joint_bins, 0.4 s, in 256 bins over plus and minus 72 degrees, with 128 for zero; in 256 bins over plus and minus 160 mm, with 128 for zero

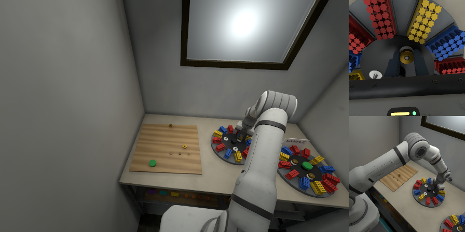R joints 22 57 80 0 43 11, 646 -240 54, -1 0 -100, -55 -83 0, 24. Torso joints 589. Base. Camera 7 158 807, 73 7 -67, 10 -99 0

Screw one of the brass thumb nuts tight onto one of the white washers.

128 128 128 128 128 217 38 128 128 128 128
